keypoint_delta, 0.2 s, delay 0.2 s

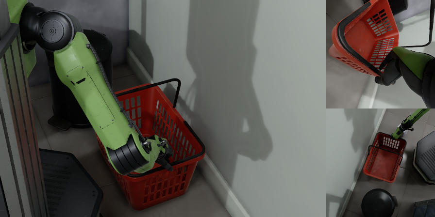R 68 1353 1261, 51 86 6, -25 8 97, 13, tips 15 27 124, 15 67 125, 6 43 74, -10 40 66. Camera 1603, 2 66 75, 100 -4 0

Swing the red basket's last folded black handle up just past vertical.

R500503501497501507502500489t500506500i500494500m500500500r500500500
